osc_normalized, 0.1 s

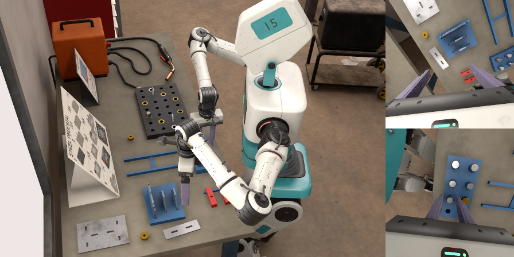R 290 -6 41, -1 0 -100, 94 33 -1, 40. L 337 355 178, 0 0 -100, 0 -100 0, 128. Base. Camera 258 1327 1308, 5 -75 -66, -100 -8 2

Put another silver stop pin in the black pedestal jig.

[0.000, 0.000, 0.000, 0.000, 0.000, 0.000, 0.85, 0.000, 0.000, 0.000, 0.000, 0.000, 0.000, -1.00, 0.000, 0.000, 0.000]
